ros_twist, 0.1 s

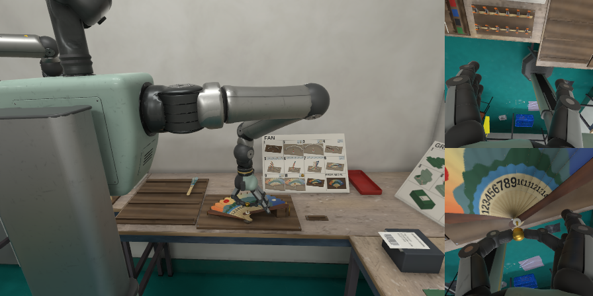R 347 -386 76, -1 -5 -100, -22 -97 5, 14, tips 0 -18 129, 23 78 145, 0 14 130, -23 85 142. L 418 358 416, -1 0 -100, 0 -100 0, 126, tips 0 76 145, 23 -74 147, 0 -74 147, -23 -74 147. Base. Camera -510 -392 632, 94 11 -33, 10 -99 -5

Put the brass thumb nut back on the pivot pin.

right_twist: {linear: {x: 0.009, y: -0.001, z: -0.018}, angular: {x: 0.00, y: 0.00, z: 0.00}}
right_gripper: {position: 0.000}
right_thumb: {thumb_x: 0.000, thumb_y: 0.000, thumb_z: 0.000}
right_index: {index_x: 0.000, index_y: 0.000, index_z: 0.000}
right_middle: {middle_x: 0.000, middle_y: 0.000, middle_z: 0.000}
right_ring: {ring_x: 0.000, ring_y: 0.000, ring_z: 0.000}
left_twist: {linear: {x: 0.000, y: 0.000, z: 0.000}, angular: {x: 0.00, y: 0.00, z: 0.00}}
left_gripper: {position: 0.126}
left_thumb: {thumb_x: 0.000, thumb_y: 0.000, thumb_z: 0.000}
left_index: {index_x: 0.000, index_y: 0.000, index_z: 0.000}
left_middle: {middle_x: 0.000, middle_y: 0.000, middle_z: 0.000}
left_ring: {ring_x: 0.000, ring_y: 0.000, ring_z: 0.000}
cmd_vel: {linear: {x: 0.000, y: 0.000}, angular: {z: 0.00}}
